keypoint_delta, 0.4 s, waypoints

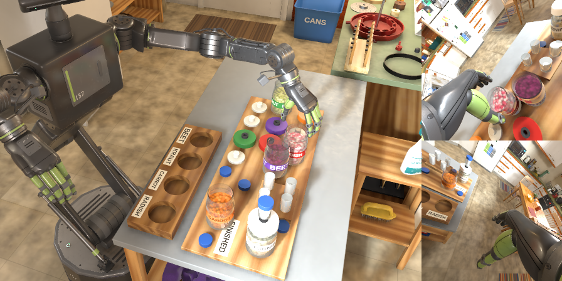R -367 710 632, 0 100 0, 83 0 -56, 96, tips 15 -12 123, 21 106 124, 4 106 125, -13 107 122, -28 104 102. L 268 832 974, 0 100 0, -71 0 70, 88, tips 15 5 124, 21 -99 126, 4 -99 126, -12 -99 122, -28 -98 106. Base. Camera 991, 0 68 74, 100 0 0

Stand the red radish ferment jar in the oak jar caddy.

R500500500 L501532499503500497496500503t500500500i500501500r500500500l500499500 B500500500
